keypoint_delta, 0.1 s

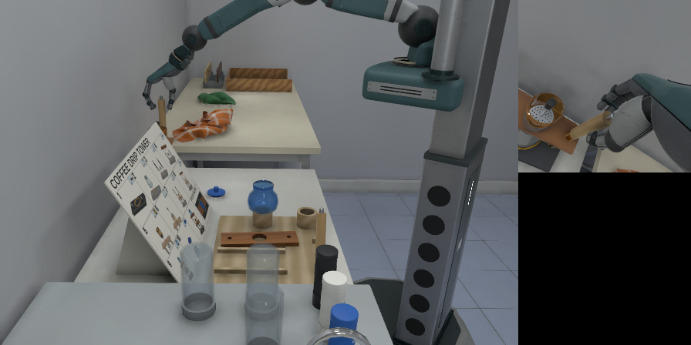R -306 341 1407, 0 100 0, -99 0 11, 39, tips 15 20 124, 24 73 126, 7 73 125. Base. Camera 600, 1 37 93, 100 -2 0

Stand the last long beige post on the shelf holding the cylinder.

R500494500495499500504499499t500500500i500500500m500500500 B500500500
